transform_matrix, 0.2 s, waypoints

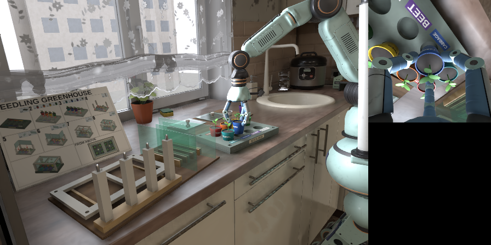R 348 326 91, 0 1 -100, -22 97 0, 45, tips 0 -30 146, 26 15 146, -27 16 146. Base. Camera -251 1159 397, 72 -63 -28, -67 -74 -7
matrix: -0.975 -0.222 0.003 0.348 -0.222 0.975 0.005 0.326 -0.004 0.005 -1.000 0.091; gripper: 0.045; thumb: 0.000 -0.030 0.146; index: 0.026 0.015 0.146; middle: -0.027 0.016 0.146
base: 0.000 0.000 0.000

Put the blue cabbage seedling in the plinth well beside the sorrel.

matrix: -0.975 -0.223 -0.001 0.348 -0.223 0.975 0.002 0.325 0.001 0.002 -1.000 0.067; gripper: 0.030; thumb: 0.000 -0.017 0.141; index: 0.008 0.005 0.138; middle: -0.010 0.006 0.139
